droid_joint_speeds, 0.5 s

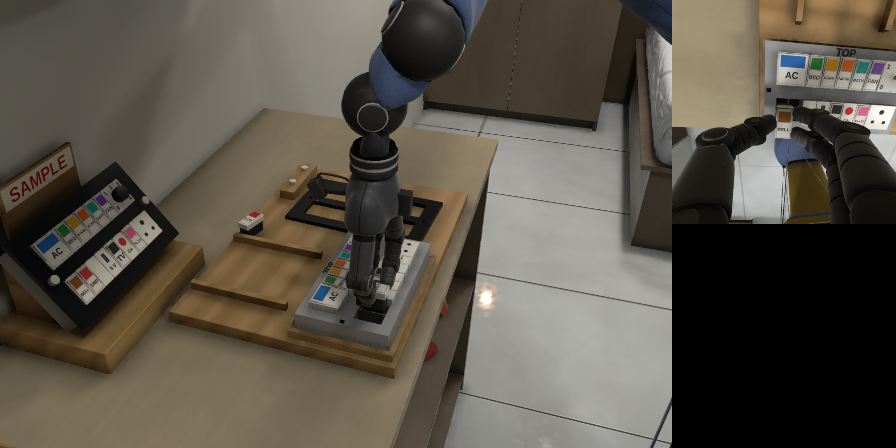R joints 128 6 -114 101 -65 33 -76, 681 126 120, -1 -2 -100, -16 -99 2, 18, tips 0 -21 176, 15 20 178, -15 19 177. Torso joints 467. Base. Camera 587 877 697, 16 -83 -54, -98 -18 -1

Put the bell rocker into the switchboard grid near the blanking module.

[-0.02, -0.01, 0.00, 0.00, 0.01, -0.02, 0.02, 0.98, 0.000, 0.000, 0.000, 0.000, 0.000, 0.000, 0.000, 0.000, 0.000, 0.000, 0.000, 0.000, 0.000]
